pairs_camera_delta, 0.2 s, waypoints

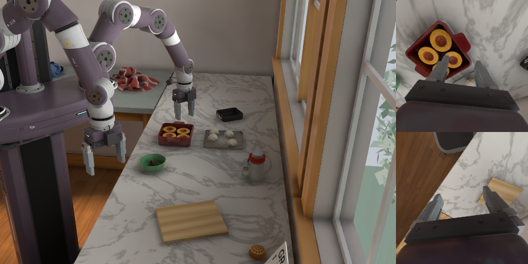R -267 92 1246, -2 90 44, 72 -29 63, 94. L -59 -75 1879, -1 90 44, 79 -27 55, 61. Base. Camera 854, 1 -90 -44

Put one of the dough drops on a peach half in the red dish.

R: position x=-1 y=+0 z=+0 rotation rx=+0.1 ry=+0.0 rz=-0.1 | L: position x=-1 y=+0 z=+0 rotation rx=+0.1 ry=+0.0 rz=-0.1 | base forward=-6 left=+42 turn_left=+0.0
